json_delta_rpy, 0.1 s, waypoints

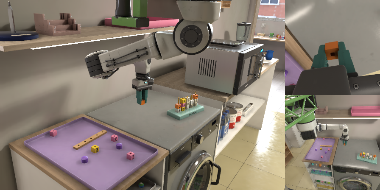R 724 -215 129, 0 0 -100, -19 -98 0, 23. Base. Camera -82 704 624, 62 -70 -35, -75 -67 3

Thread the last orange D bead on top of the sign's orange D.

{"arm": {"position": {"x": -10.7, "y": -25.3, "z": 4.5}, "rotation": {"roll": 0.2, "pitch": -0.3, "yaw": -10.0}, "grip": 0.15}, "base": {"forward": 0.0, "left": 0.2, "turn_left": 0.0}}
